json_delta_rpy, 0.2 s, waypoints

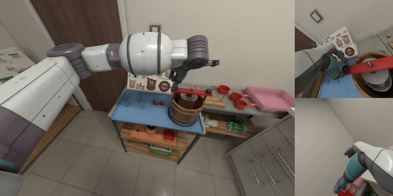R 458 -625 472, 94 29 -19, 34 -89 30, 119, tips 21 -14 152, 30 130 154, 6 130 155. L 711 -62 249, 1 4 -100, -95 -31 -2, 2, tips 5 -42 153, 41 -73 155, 9 -56 87. Base. Head 10 43. Camera 222 14 586, 72 13 -68, 17 -99 0

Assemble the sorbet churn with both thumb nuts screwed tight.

{"right": {"position": {"x": -0.2, "y": -0.2, "z": 0.8}, "rotation": {"roll": -0.1, "pitch": 0.2, "yaw": 0.0}, "thumb": {"thumb_x": -0.1, "thumb_y": 0.0, "thumb_z": 0.0}}, "left": {"position": {"x": -0.1, "y": 0.4, "z": -0.5}, "rotation": {"roll": 0.1, "pitch": 0.2, "yaw": -0.1}, "grip": 0.03, "thumb": {"thumb_x": -5.0, "thumb_y": 2.0, "thumb_z": 0.0}, "index": {"index_x": 3.0, "index_y": -1.0, "index_z": 0.0}, "middle": {"middle_x": 0.0, "middle_y": 0.0, "middle_z": -0.7}}, "base": {"forward": 0.7, "left": 0.9, "turn_left": 0.0}}
